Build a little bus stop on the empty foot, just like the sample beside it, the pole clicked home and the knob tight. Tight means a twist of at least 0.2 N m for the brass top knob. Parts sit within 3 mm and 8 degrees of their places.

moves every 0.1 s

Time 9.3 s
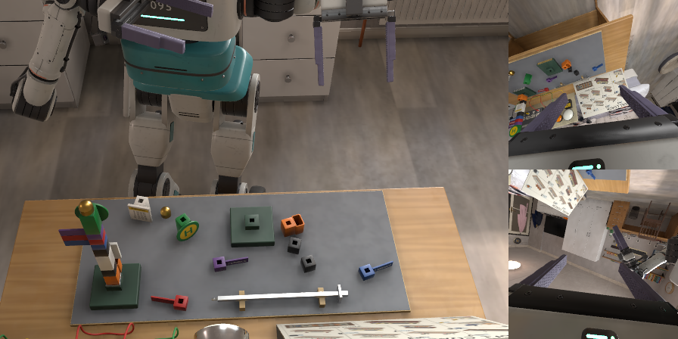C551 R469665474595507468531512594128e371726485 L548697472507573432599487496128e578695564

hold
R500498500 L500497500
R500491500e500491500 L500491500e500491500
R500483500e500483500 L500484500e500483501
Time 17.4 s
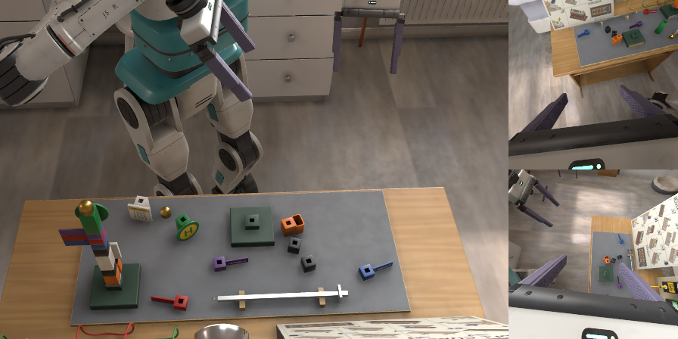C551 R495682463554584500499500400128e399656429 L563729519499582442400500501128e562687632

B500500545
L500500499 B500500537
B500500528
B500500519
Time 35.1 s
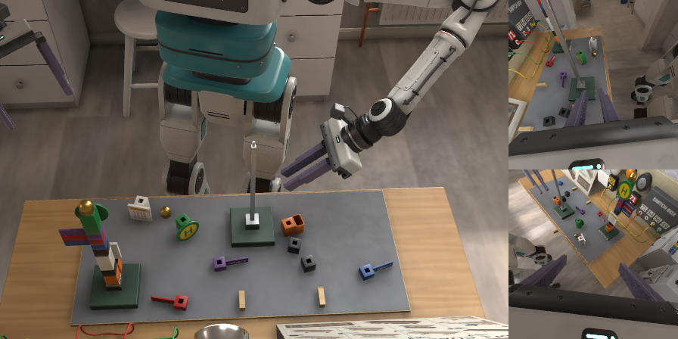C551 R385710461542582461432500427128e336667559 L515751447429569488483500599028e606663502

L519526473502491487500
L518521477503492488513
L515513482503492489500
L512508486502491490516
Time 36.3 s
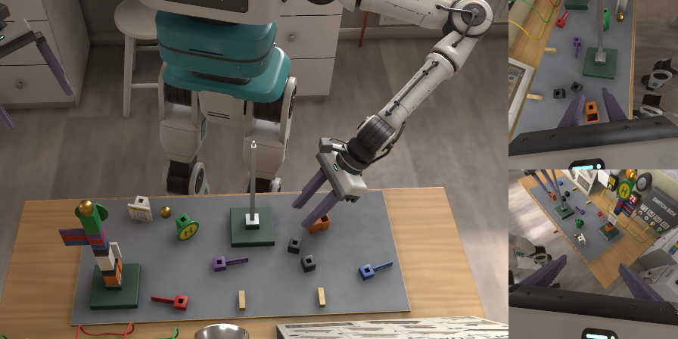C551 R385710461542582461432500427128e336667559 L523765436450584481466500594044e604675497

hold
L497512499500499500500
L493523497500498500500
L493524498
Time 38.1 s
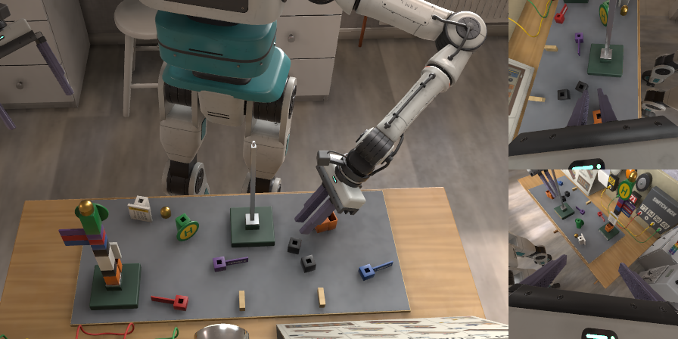C551 R385710461542582461432500427128e336667559 L524769429452587485471500596022e602682493

L503501484501505497500
L509495494500502499532
L520488507500499500500
L529484518500496502500
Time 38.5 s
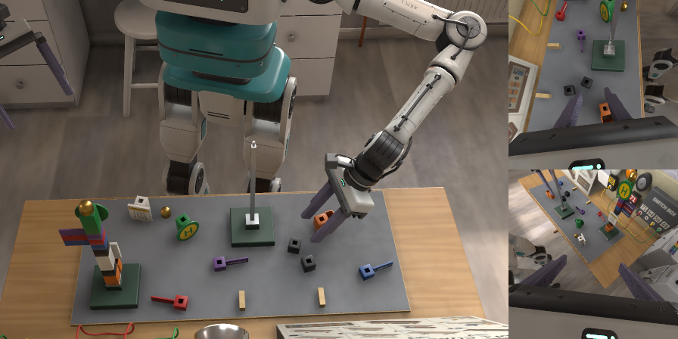C551 R385710461542582461432500427128e336667559 L530765429453587487472499596054e602682493

L531484522499495503500
L529488522499495503500
L523496518499495502500
L516504512500496502503
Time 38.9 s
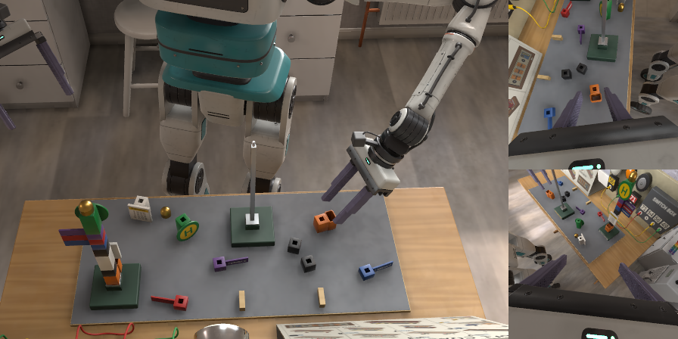C551 R385710461542582461432500427128e336667559 L541762438451585482465500594054e606662502

L508509507
L503511502500500500500
L500508500
hold
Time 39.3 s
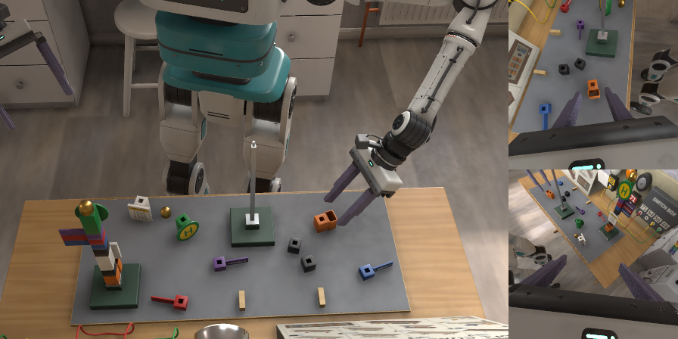C551 R385710461542582461432500427128e336667559 L542765439450585481464500593057e606662502

hold
hold
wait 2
L496512499500499500500
L492523498
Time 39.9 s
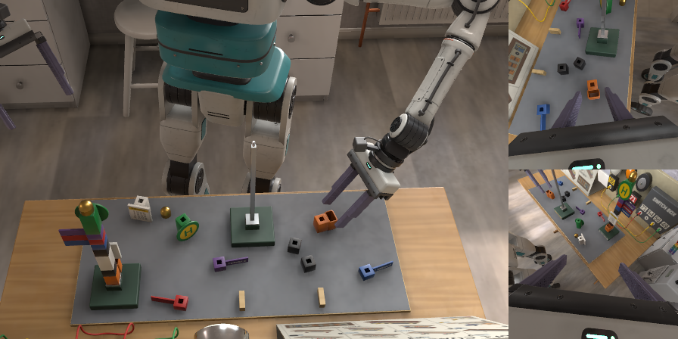C551 R385710461542582461432500427128e336667559 L541769439451585481464500593057e606663502

L493524498
L495517498499499500465
L497509499
L499504500500500500500
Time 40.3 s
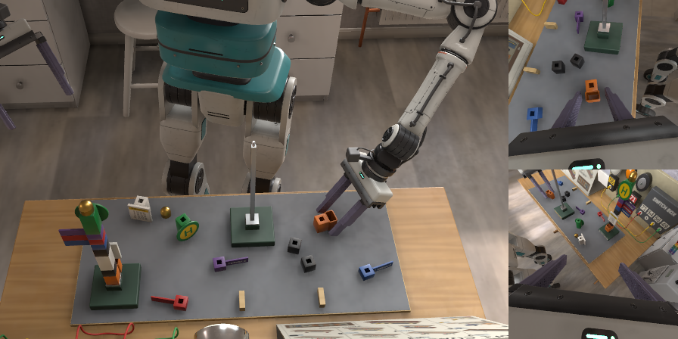C551 R385710461542582461432500427128e336667559 L539775438451585480463500593057e606671499

hold
hold
hold
hold
hold
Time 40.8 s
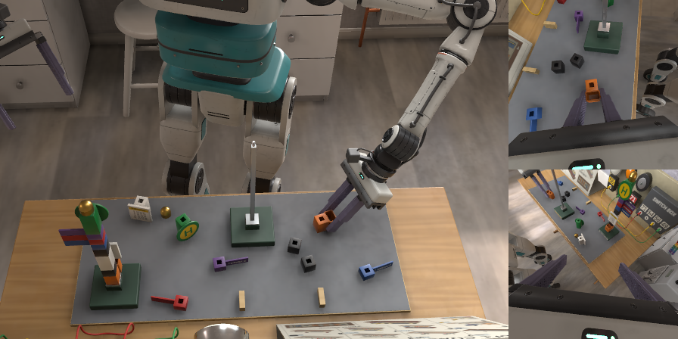C551 R385710461542582461432500427128e336667559 L539775438451585480463500593032e605671499

L499487499500499500500
L497473495500498500500
L489462486501494499500
L480456476501489498500
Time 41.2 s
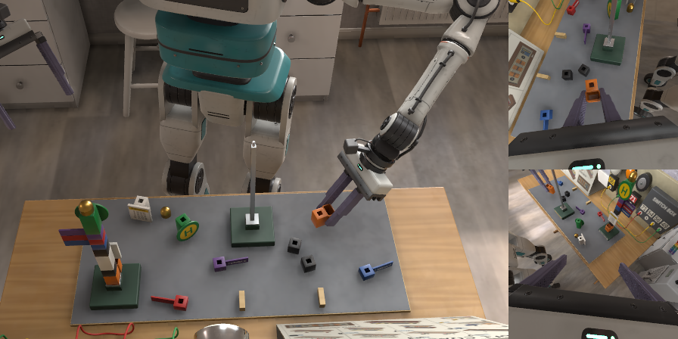C551 R385710461542582461432500427128e336667559 L536763434453585478457500590032e606666500

L475456469502485497500
L472457466502482498500
L471456467501480498500
L471454471501479498500e484532469
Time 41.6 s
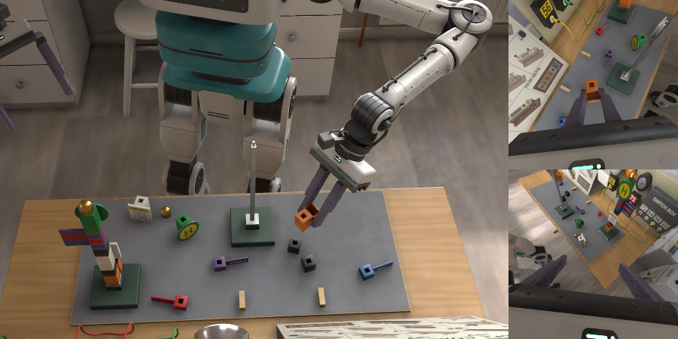C551 R385710461542582461432500427128e336667559 L524743419464588468434500575032e603676494

L472450478501478499500e479528464
L473448486501478500500
L475447497500478500500
L476446506500478500500
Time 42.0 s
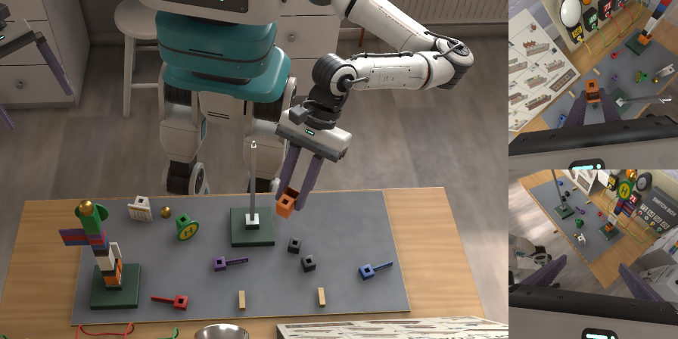C551 R385710461542582461432500427128e336667559 L514723414475588460415500553032e593686477

L477447516499478501500
L477450524499478501500e464480458
L478456530498478501500e466459462
L479463534498478501500e465449467
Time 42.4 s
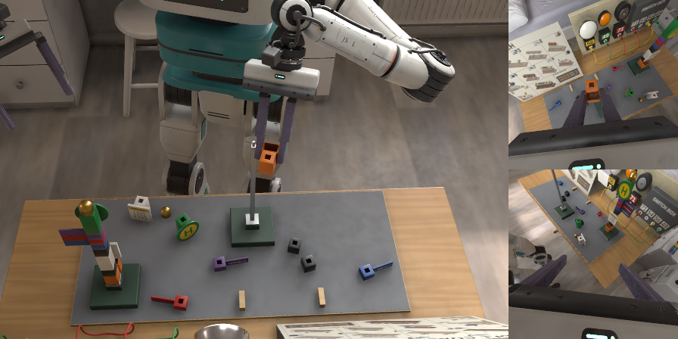C551 R385710461542582461432500427128e336667559 L502699426491586450402500518032e577678459

Re500500501 L482472533498481501500e465450475
L485482529499484500500e471451484
L489495523500488500500e479461492
L493505516500491500500e487476496
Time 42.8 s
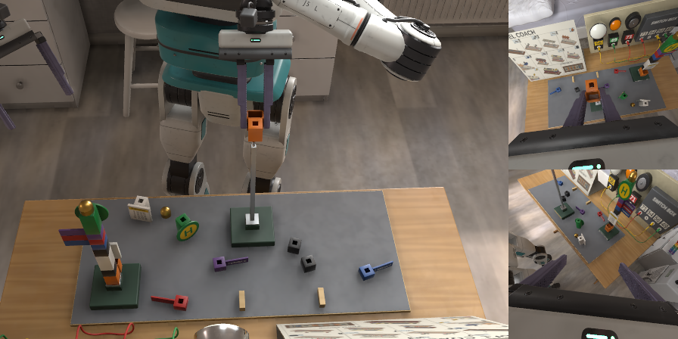C551 R385710461542582461432500427128e336666559 L496692437502584446400501496032e564657451

L496511509e495489499
L499512503e501498501
L500508501e503500501
hold
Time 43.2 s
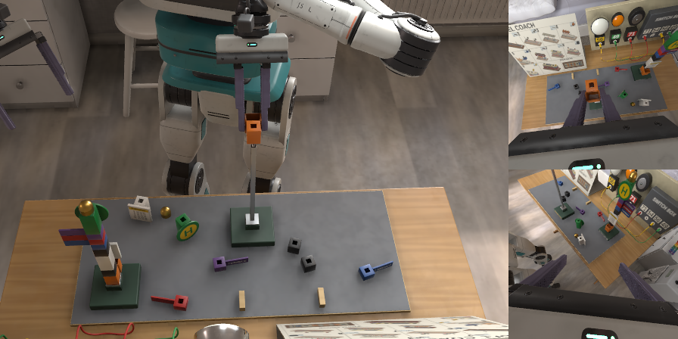C551 R385710461542582461432500427128e336667559 L495696439504585447400500494032e563655451

hold
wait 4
L500500499
hold
hold
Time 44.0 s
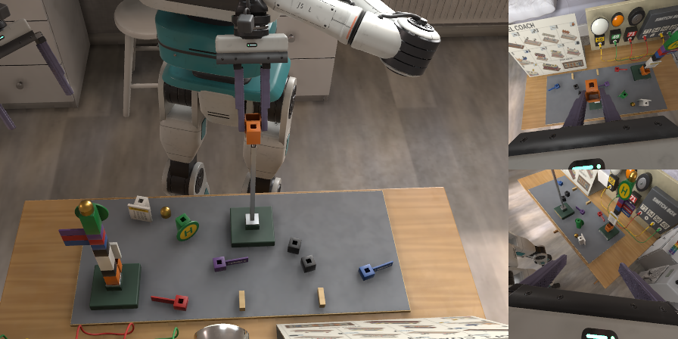C551 R385710461542582461432500427128e337666559 L495696438503585447400500494032e563655451

hold
L500500500500499500500
Le500496501
L500502500500499501500e503493503
L500504500e504495503
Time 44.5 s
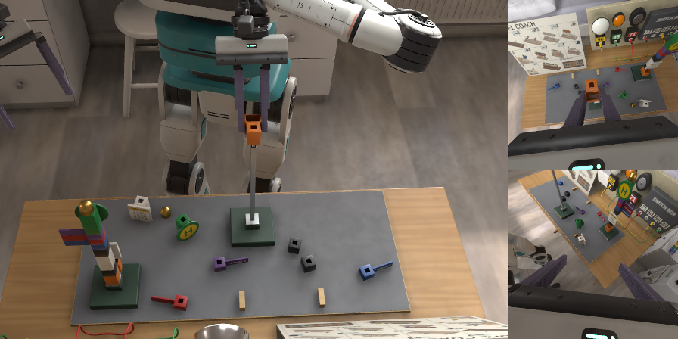C551 R385710461542582461432500427128e336667559 L495697438504585447400500493032e563653451

L500505500e503495503
L500505500e503494503
L500505500e502496502
L500506500e502496502
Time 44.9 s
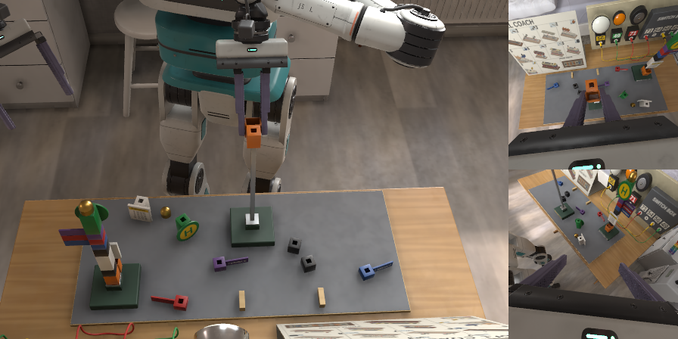C551 R385710461542582461432500427128e336667559 L495699438504585447400499493032e564651452

L500506501e502496502
L500505501e501495502
L500505500e501495502
L500505500e501495502
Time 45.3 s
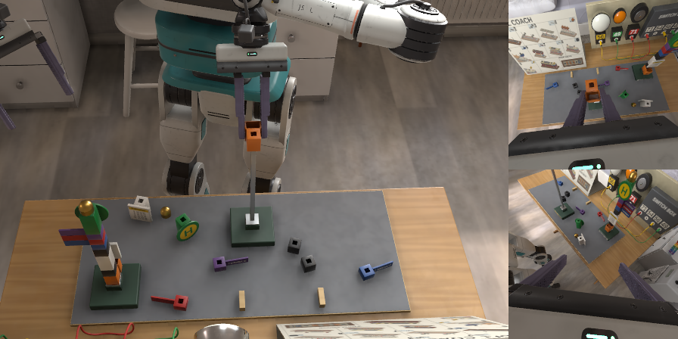C551 R385710461542582461432500427128e336667559 L495702438504585447400500493032e565649453

L500504500e501496502
hold
hold
L500511500
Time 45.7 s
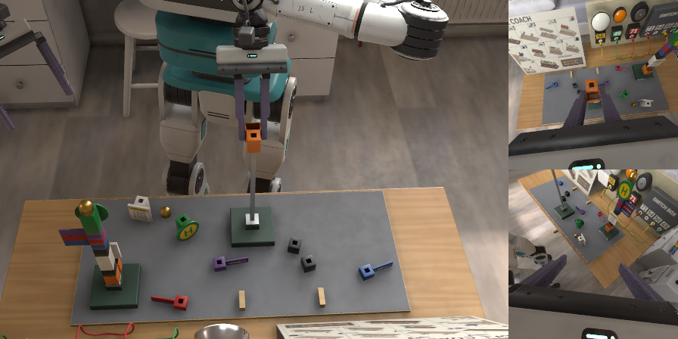C551 R385710461542582461432500427128e336667559 L495703438503585447400499493032e565648453

L500524500
L500537500
L500545500
L500548500
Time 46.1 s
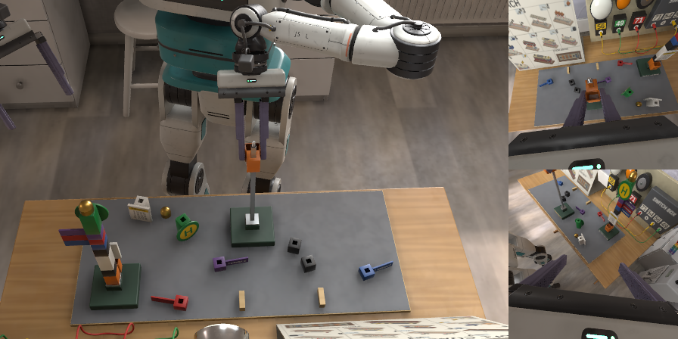C551 R385710461542582461432500427128e336667559 L495720438504585447400500492032e564656451

L500549501500501499500e494525495
L500549501e493526496
Re500500500 L500549500e496527497
L500549500e496527499
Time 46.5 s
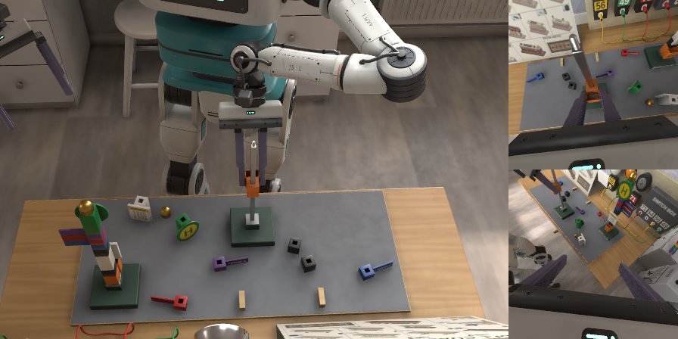C551 R385710461542582461432500427128e336667559 L495739438504585447400501493032e562668449

L500548500e495528500
L500546501e495527501
L500541501e496524502
L500531500e497515501
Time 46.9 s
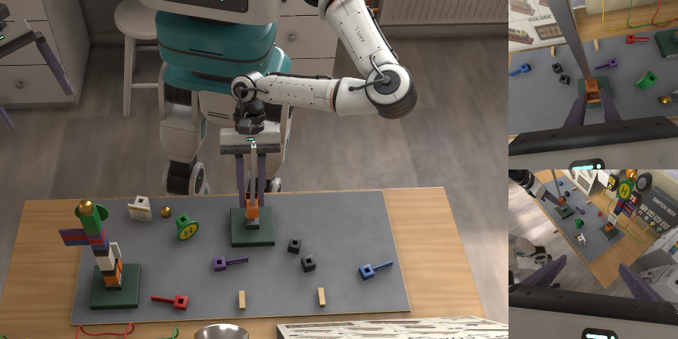C551 R385710461542582461432500427128e336667559 L495761438504584447400501493032e560680449

L500521500
L500510501
L500502500
L500501500
hold
L500500500500500500500
hold
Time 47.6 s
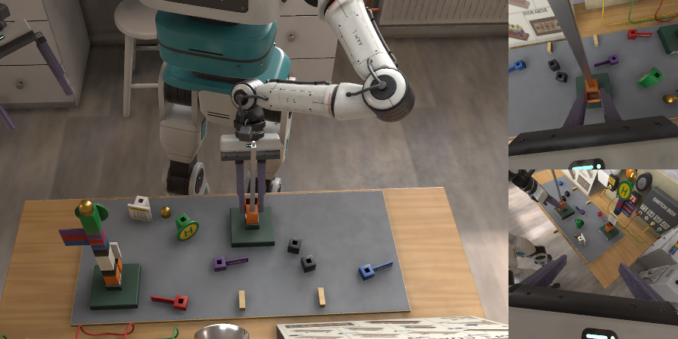C551 R385710461542582461432500427128e336667559 L495765438504584446400500493032e559683450

hold
hold
L500500500500500500519
hold
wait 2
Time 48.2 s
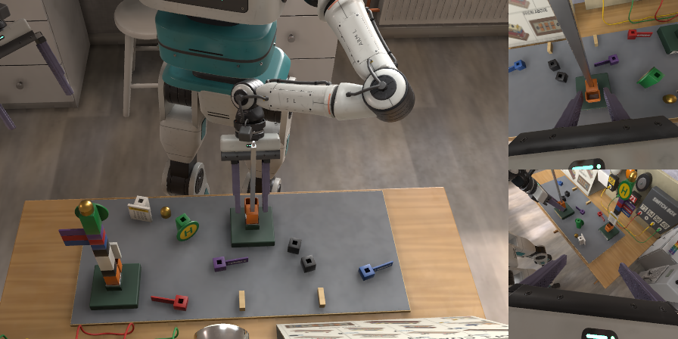C551 R385710461542582461432500427128e336667559 L495765438504584446400500493051e559683450

hold
hold
L500494509
L500487518
L504483519501500500500
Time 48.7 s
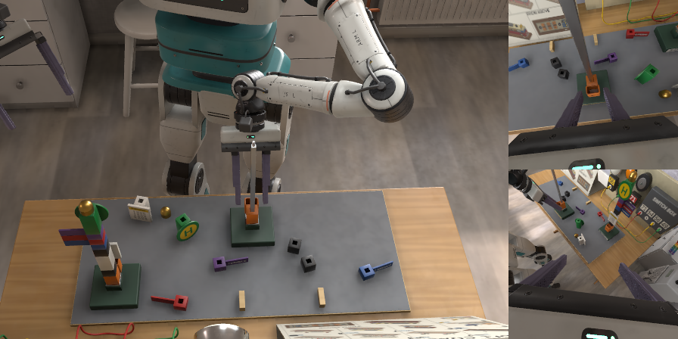C551 R385710461542582461432500427128e336667559 L495761443504584447400500493051e559683449

L510482513502499500500
L523482501504498500500e528480509
L535485489505497500500
L544494480504497500500
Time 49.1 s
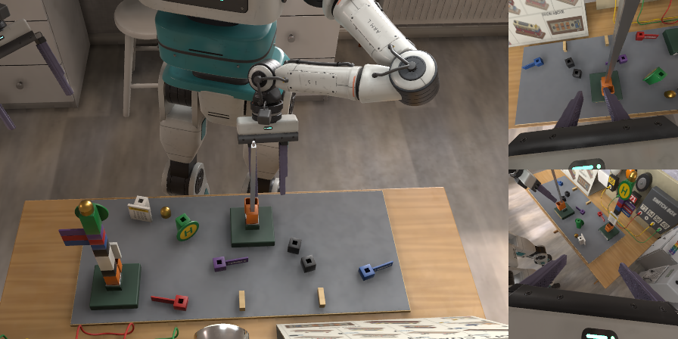C551 R385710461542582461432500427128e336667559 L507754442505587452400500490051e571676454

L549503475502498500500
L548510471499498500500e545492540
L543514471497498500500e531495533
L532513469496496499500
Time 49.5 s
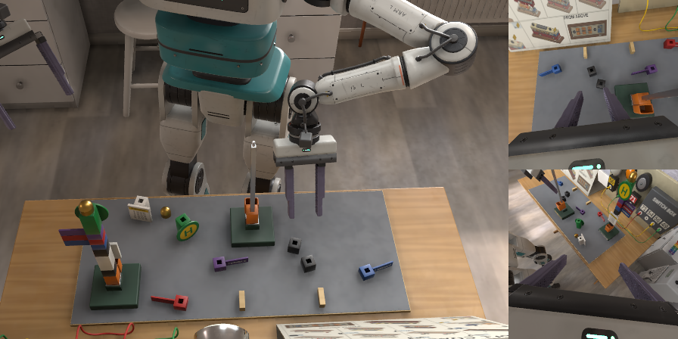C551 R385710461542582461432500427128e337667559 L527759430507587451401500487051e591672471

L520510468495493499500
L505505465495490499500
L494502465495489499500
L490506471496490499500
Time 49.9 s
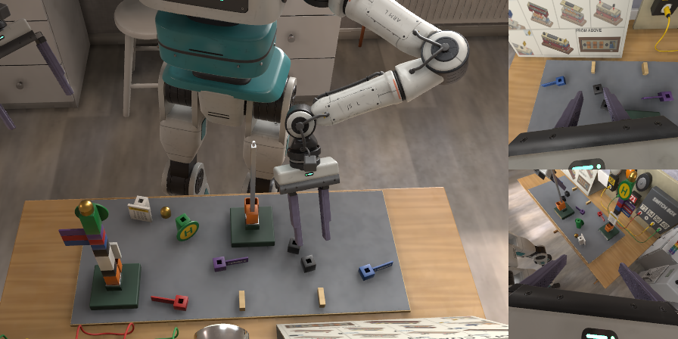C551 R385710461542582461432500427128e336667559 L528761415515583446404500473051e586674466

L492512481497493499500
L496512490
L499511496499499500500
L500507499
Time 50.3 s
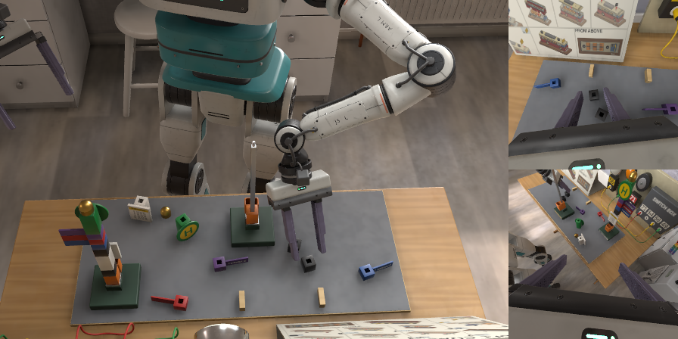C551 R385710461542582461432500427128e336667559 L527767411519582445405500468051e580677461

hold
hold
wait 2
L501510497e497502498
L502520494500501500500e494504496
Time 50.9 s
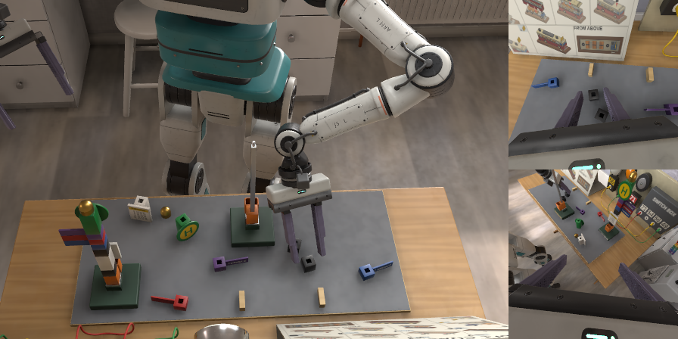C551 R385710461542582461432500427128e336667559 L527770410519581445405500468051e580678461

L503521493
L502515495500500500466
L501508498
L500503499
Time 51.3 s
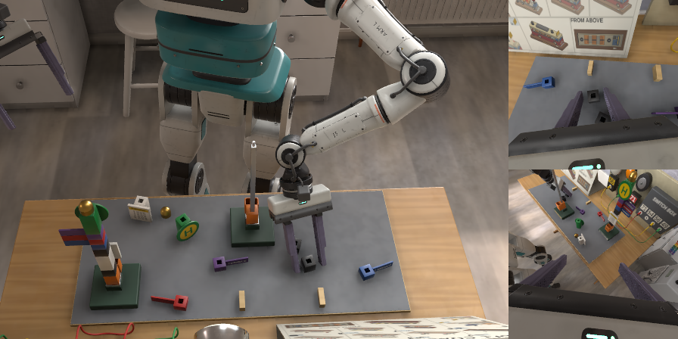C551 R385710461542582461432500427128e336667559 L528775408518581445405500468049e578680460

hold
hold
hold
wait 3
L500487501
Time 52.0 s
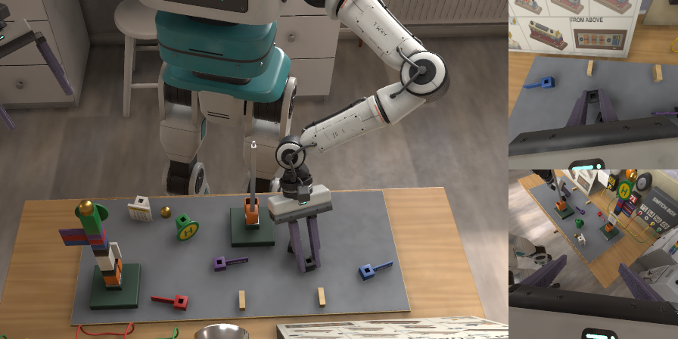C551 R385710461542582461432500427128e336667559 L528775408518581445405500469025e578680460

L501471502500501500500
L504456504500502500500
L506446508501503500500e523474517
L507440511500504500500e524473521
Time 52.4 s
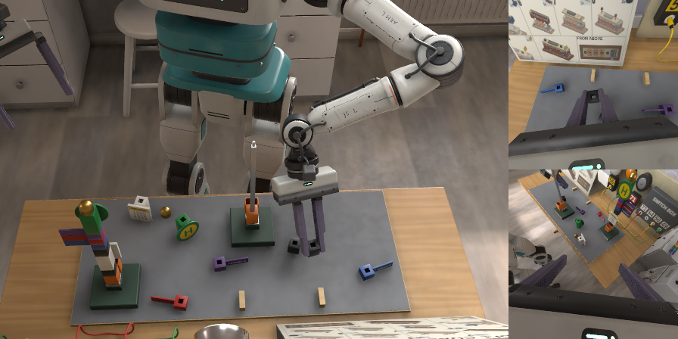C551 R385710461542582461432500427128e336667559 L529757410516582445404500472025e585672465

Re499500500 L506439514500505500500e524477525
Re500500499 L500440516500506500500e519481522
L492441517500507499500
L480444517500506499500
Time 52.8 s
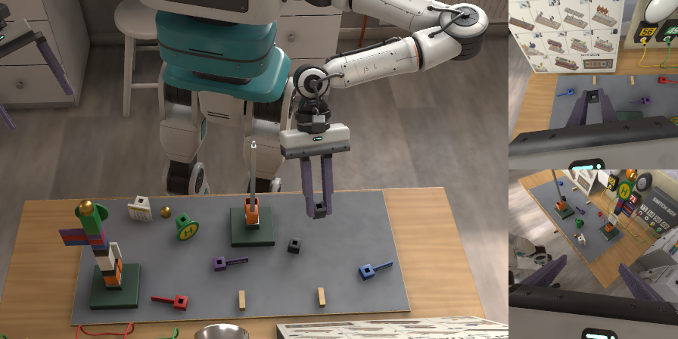C551 R385710461542582461432500427128e336667559 L529731417511581443402499481025e593663474

L471448517500506500500
L464451517500505500500
L461453518500504500500e470469475
L460456517500504500500e466465477
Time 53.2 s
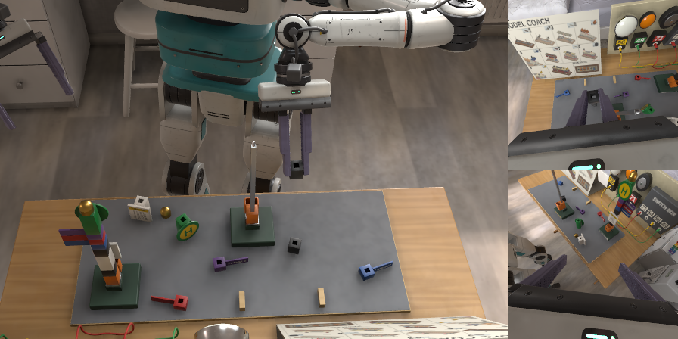C551 R385710461542582461432500427128e336667559 L514709425506581442401499488025e585653467

L462459515501503500500
L467466513501502500500
L473475512500502500500
L479487509500502500500
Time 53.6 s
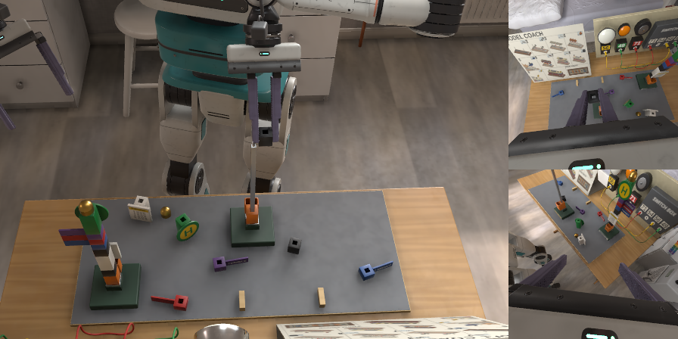C551 R385710461542582461432500427128e336667559 L500694431504582442400500492025e571641460

L485498506
L491507503
L497511501
L500508500500501501500
